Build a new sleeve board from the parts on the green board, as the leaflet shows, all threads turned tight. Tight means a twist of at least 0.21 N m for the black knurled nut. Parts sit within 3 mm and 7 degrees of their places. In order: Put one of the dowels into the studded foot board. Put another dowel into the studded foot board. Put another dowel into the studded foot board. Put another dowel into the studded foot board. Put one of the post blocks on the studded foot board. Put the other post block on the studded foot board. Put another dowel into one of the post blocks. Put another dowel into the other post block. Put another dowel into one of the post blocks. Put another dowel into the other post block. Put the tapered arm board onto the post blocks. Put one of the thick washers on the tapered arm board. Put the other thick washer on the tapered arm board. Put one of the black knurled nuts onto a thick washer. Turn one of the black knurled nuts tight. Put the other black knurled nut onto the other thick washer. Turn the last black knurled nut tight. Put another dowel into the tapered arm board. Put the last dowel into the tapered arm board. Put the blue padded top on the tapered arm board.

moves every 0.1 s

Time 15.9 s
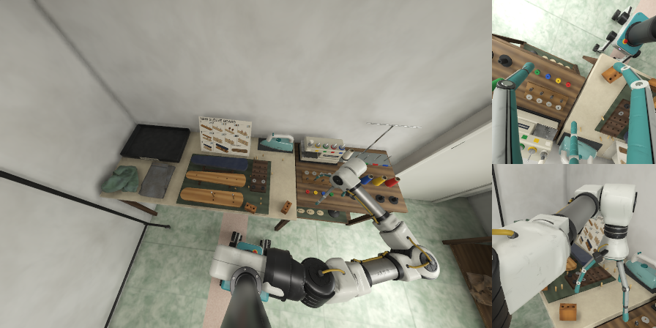C560 R617730340500600500402500522175t500404700i583548700m417548700e645666253

R499499499
B500504505
B500511515
B500517522
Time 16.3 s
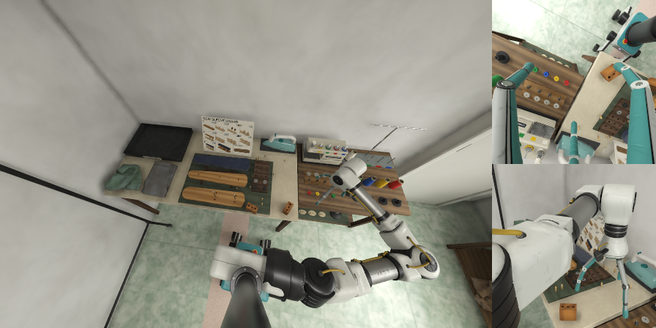C560 R615730341499600500402499522175t500404700i583548700m417548700e643666253

B501514518
hold
R499498498
hold
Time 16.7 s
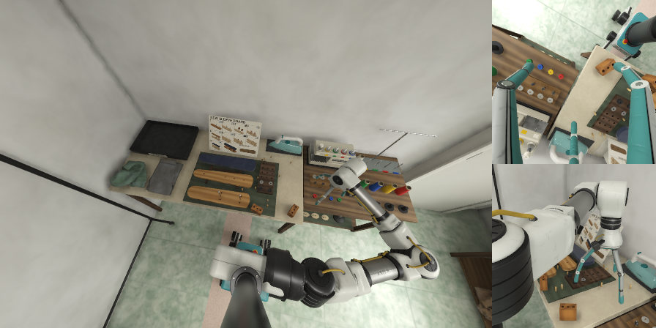C560 R618729340500600500402500522175t500404700i583548700m417548700e648666253

hold
hold
hold
hold
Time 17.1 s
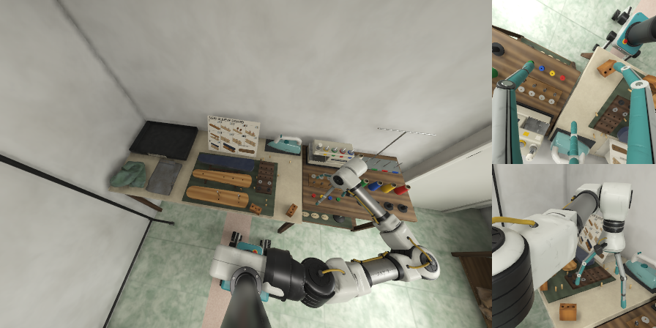C560 R616730340499600500402499522175t500404700i583548700m417548700e645666253

R487498499t500503500i498499500m502499500 B500500500
R477499498500499500500t500508500i493496500m507496500
R464500498500498500500t500512500i490494500m510494500
R453501497500497500500t500511500i490494500m510494500
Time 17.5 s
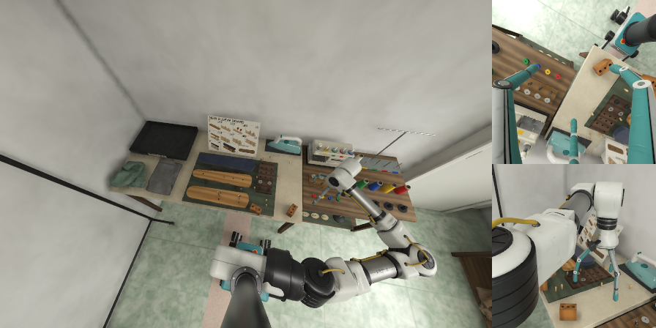C560 R609730340500600500402500521159t500414700i574543700m426543700e645667255

R444502497500496500500t500511500i491495500m509495500
R440504497500495500500t500511500i490495500m510495500
R439506497500495500500t500511500i491495500m509495500
R439508497500496500500t500511500i491495500m509495500
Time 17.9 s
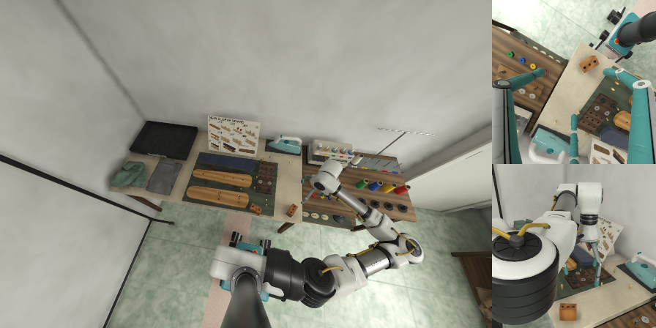C560 R590732339500600500401500515131t500428700i563536700m437536700e642671263

R439511497500496500500t500511500i491494500m509494500
R439513497500496500500t500511500i491494500m509494500e486516531
R441517496500495500500t500511500i490494500m510494500
R442519497500495500500t500511500i490495500m510495500
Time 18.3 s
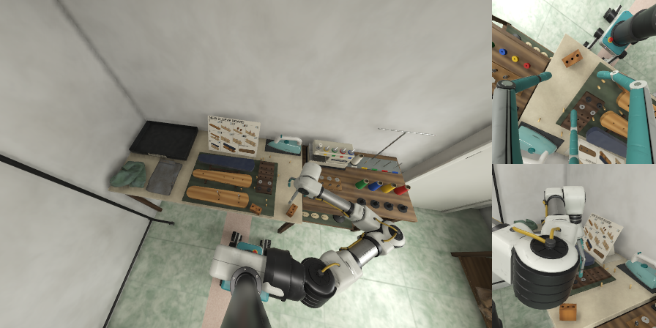C560 R570737338500600500401500510104t500443700i551529700m449529700e637677275

R444523497500495500500t500511500i490495500m510495500
R445527497500496500500t500512500i490494500m510494500
R448531497500496500500t500512500i490494500m510494500
R451535497500496500500t500512500i490494500m510494500
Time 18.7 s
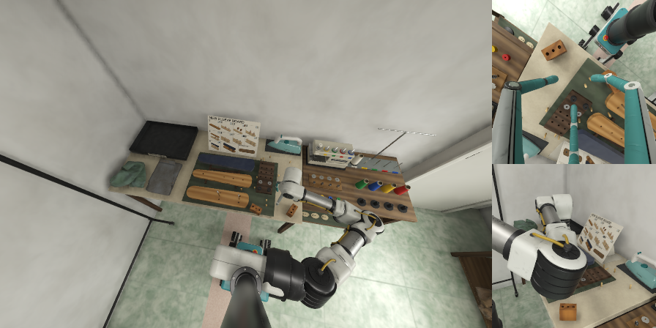C560 R553746337501600500400501505074t500458700i539522700m461522700e629686286

R456541497500495501500t500512500i489494500m511494500
R461546497501495501500t500512500i489494500m511494500
R468550497501495500500t500513500i489494500m511494500
R474553497501496500500t500513500i489494500m511494500
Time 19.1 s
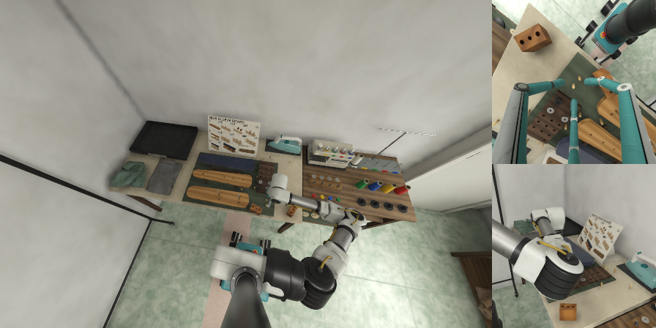C560 R540762336501600500400501500043t500474700i525515700m475515700e620696291

R482553498500496500500t500506500i489493500m511493500
R488551498500496500500t500505500i495497500m505497500
R493543499t500502500
R497532499t500507498i495497498m505497498
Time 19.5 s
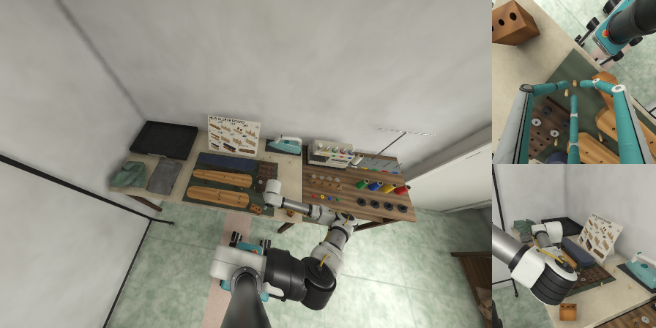C560 R537779336501600499400501496028t500481700i518511700m482511700e615704290

R498519499t500501500i498499500m502499500
hold
hold
Rt500499500
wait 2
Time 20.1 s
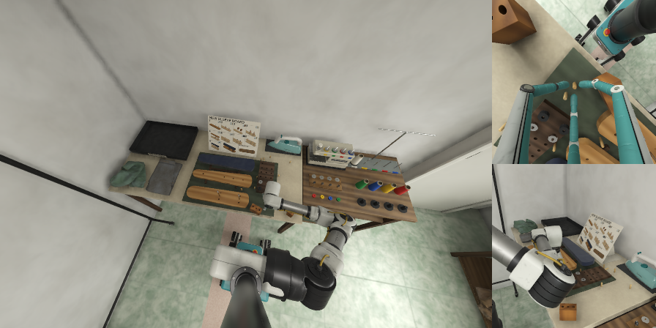C560 R537782336501600500400501496024t500482700i516509700m484509700e615706289

hold
hold
R498498499
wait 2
R498502500t500502499i497498499m503498499
R497505501t500506498i491495497m508495497
R497509501t500501500i498499499m502499499
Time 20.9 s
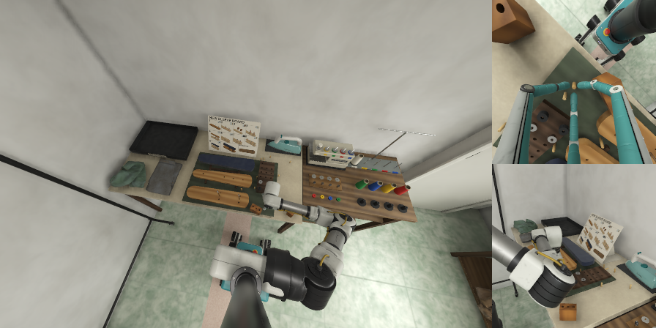C560 R536783336500600500400500496014t500485698i511506698m489506698e614706289

R497510500t500505499i494496498m506496498
R498509500t500498502i504502502m497502502
R498507500t500502500i497498500m503498500
Rt500497501i504502502m496502502
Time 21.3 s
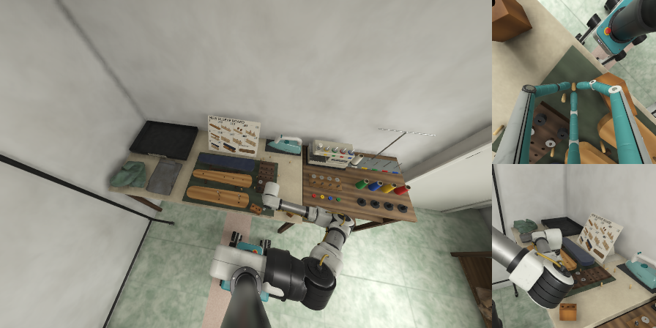C560 R536787336501600500400501496013t500486699i511506699m489506699e613708289

R499502499t500499500
Ri503502501m497502501
hold
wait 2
Rt500505500i495497500m505497500
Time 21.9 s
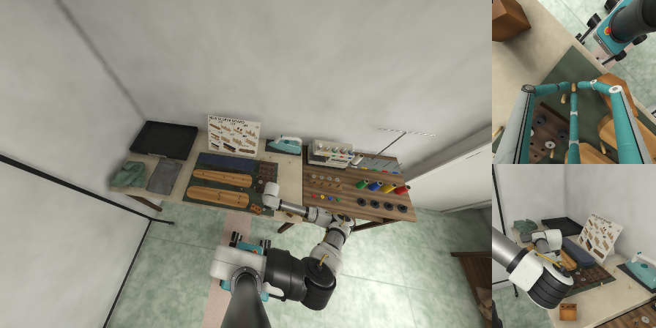C560 R536787336500600500400500496018t500484699i513508700m487508700e613708289

hold
Rt500505500i495497500m505497500
Rt500505500i495497500m505497500
Rt500505500i495497500m505497500
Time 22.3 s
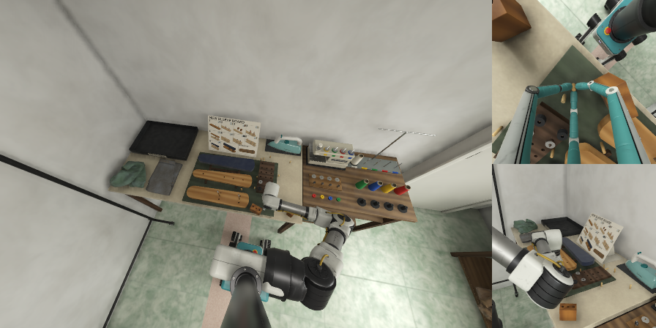C560 R536787336500600500400500496007t500490700i508505700m491505700e613708289

Rt500503499i495497498m506497498
Rt500508496i488493494m512493494
Rt500513494i482490491m518490491
R499493499
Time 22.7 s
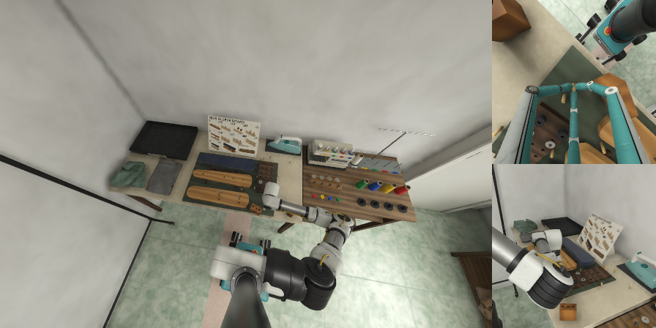C560 R536787336501600500400501496004t500491699i507504700m493504700e613708289

R499481499
R495465500e505486509
R487451501500500501500e502482516
R477443502
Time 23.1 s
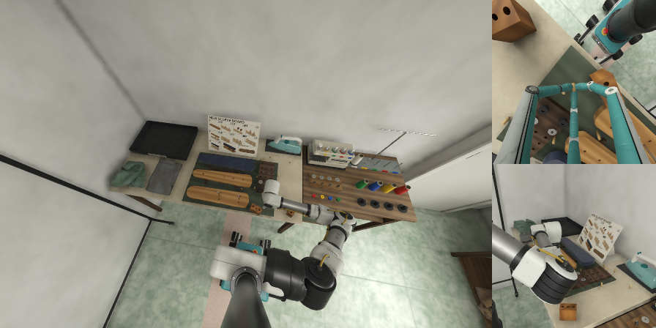C560 R534775336500600500400500496004t500491699i507504700m493504700e614704292

R466442503500501501500
R458444503500501501500
R452448503e473476542
R448452504500501501500e470463548
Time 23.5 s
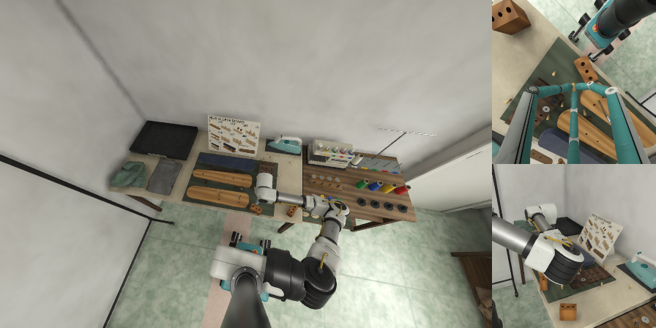C560 R520757337498600500400499497004t500491699i507504700m493504700e607700303

R445455505500501501500e467458549
R441462504e459467544
R437469505499501502500e454471539
R438486504e454478532
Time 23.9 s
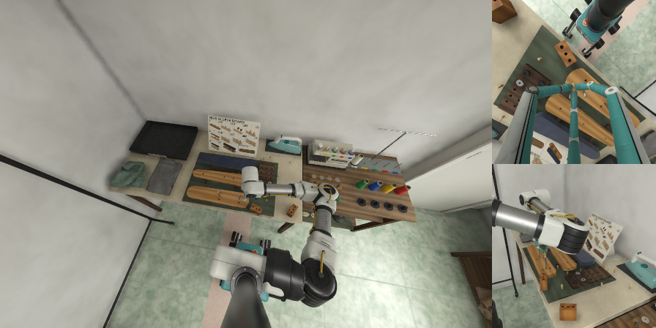C560 R501745339497600500400497498004t500491699i507504700m493504700e593687319

R442508504500501502500e457492522
R456532503
R473551501
R488562500
